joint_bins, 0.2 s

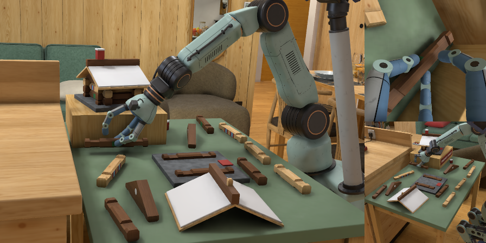R joints -19 9 103 -43 20 108, 608 152 45, 64 4 -76, 45 -82 34, 32, tips 0 -19 147, 28 16 147, -18 11 148. Torso joints 14. Base. Camera 585 1418 426, -13 -96 -25, -99 12 6

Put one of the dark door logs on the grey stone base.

126 119 118 154 144 98 32 128 128 128 128 128 128 128 128 128 128 128 128 128
